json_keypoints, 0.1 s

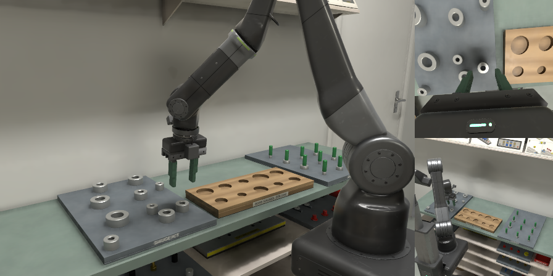R 479 189 107, 14 -1 -99, -9 -100 0, 51. Base. Camera -213 694 420, 74 -64 -23, -65 -76 0
{"arm": {"points": [461.8, 190.7, 225.8, 482.0, 224.1, 107.0, 475.5, 153.7, 107.1]}, "base": [0.0, 0.0, 0.000]}

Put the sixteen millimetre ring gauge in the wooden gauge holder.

{"arm": {"points": [461.5, 191.5, 216.3, 481.6, 224.9, 97.4, 475.1, 154.4, 97.5]}, "base": [0.0, -0.1, 0.000]}
